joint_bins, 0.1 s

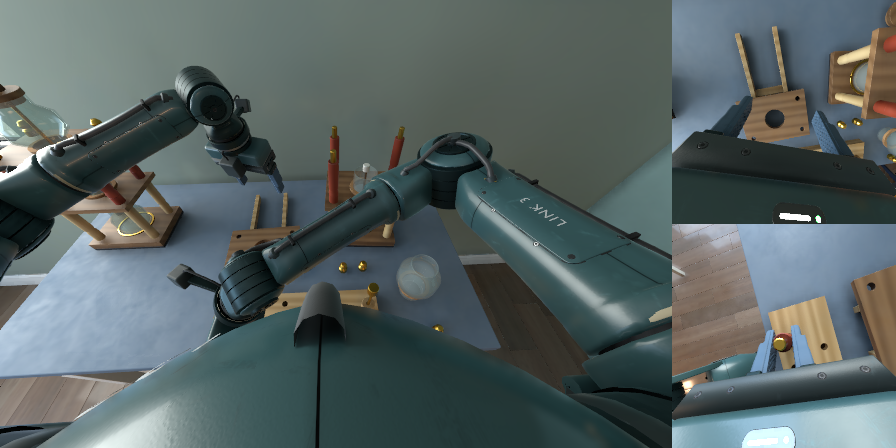R joints 83 -6 -106 109 59 -54 40, 241 196 97, 4 50 -86, 100 -7 0, 21. L joints 75 38 -68 101 72 -93 38, 515 148 203, 24 -9 -97, -34 -94 0, 84. Torso joints 330. Base. Head -3 50. Camera 106 -4 534, 64 -3 -77, -5 -100 0

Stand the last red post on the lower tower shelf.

131 128 132 130 132 126 127 40 128 128 128 128 128 128 128 196 128 128 128 128 128 128
